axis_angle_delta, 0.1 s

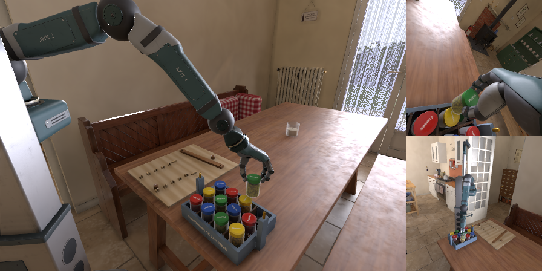R 39 -681 904, 0 0 -100, -5 -100 0, 40, tips 15 19 124, 24 74 126, 6 74 125. Base. Camera -525 -482 1303, 92 -6 -39, -7 -100 -2

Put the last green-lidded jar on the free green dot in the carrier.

position: -4.2 -1.0 0.3; rotation: 0.00 0.00 -1.00 3.5; gripper: 2.5; thumb: 0.0 1.3 -0.2; index: -0.1 -0.8 -0.1; middle: 0.0 -0.6 -0.1
base: 0.0 0.0 0.0
